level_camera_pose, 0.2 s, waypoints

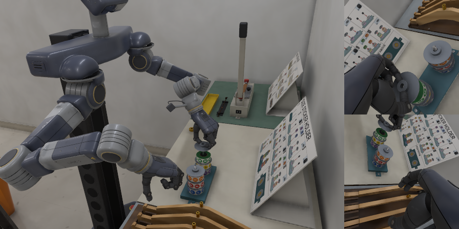R -55 515 563, 0 100 0, 83 0 55, 65, tips 15 7 125, 24 87 125, 6 87 125, -10 40 66, -21 39 60. L 93 565 844, -1 100 0, -68 -1 73, 12, tips 17 -26 107, 18 -60 108, 7 -44 66, -10 -42 58, -22 -41 53. Base. Camera 697, -2 45 89, 100 5 0
R486629391500600500583500555065t500500500i500500500m500500500r500500500l500500500 L523641461499600500432499573012t500500500i500500500m500500500r500500500l500500500 B500500500

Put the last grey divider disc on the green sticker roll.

L523643461500600500432500573008t500499499i501504498
